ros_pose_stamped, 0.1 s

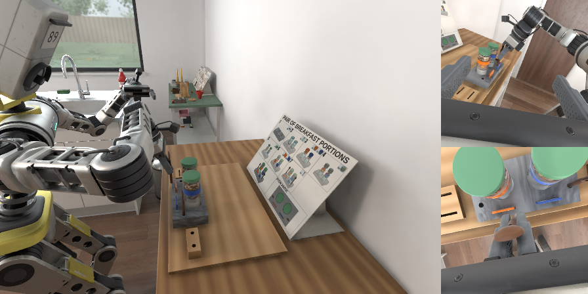R 401 -187 152, 34 -12 -93, -32 -95 0, 7. L 409 183 312, -8 -99 -7, -99 7 8, 110. Base. Camera 226 -802 544, 47 77 -44, 86 -51 2
right_pose: {position: {x: 0.4014, y: -0.1872, z: 0.1519}, orientation: {x: 0.970, y: -0.159, z: 0.180, w: 0.031}}
right_gripper: {position: 0.0075}
left_pose: {position: {x: 0.4089, y: 0.1831, z: 0.3116}, orientation: {x: 0.517, y: -0.518, z: 0.443, w: 0.519}}
left_gripper: {position: 0.1100}
base: {forward: 0.0000, left: 0.0000, turn_left: 0.000}

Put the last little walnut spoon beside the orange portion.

right_pose: {position: {x: 0.4224, y: -0.1430, z: 0.1445}, orientation: {x: 0.970, y: -0.158, z: 0.181, w: 0.029}}
right_gripper: {position: 0.0004}
left_pose: {position: {x: 0.4088, y: 0.1833, z: 0.3117}, orientation: {x: 0.517, y: -0.517, z: 0.443, w: 0.519}}
